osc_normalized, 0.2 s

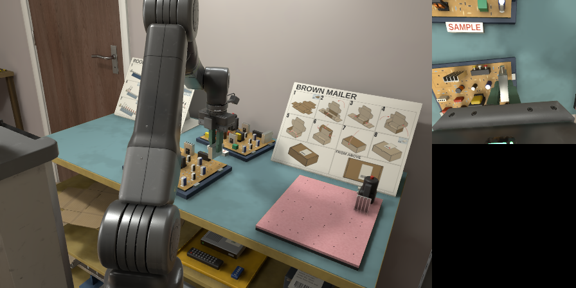R 591 189 96, 0 -1 -100, -7 -100 1, 15. Base. Camera -286 -362 568, 77 49 -41, 54 -84 3

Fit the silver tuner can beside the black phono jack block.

[-0.002, -0.011, 0.000, 0.000, 0.000, 0.000, 0.83, 0.000, 0.000, 0.000]
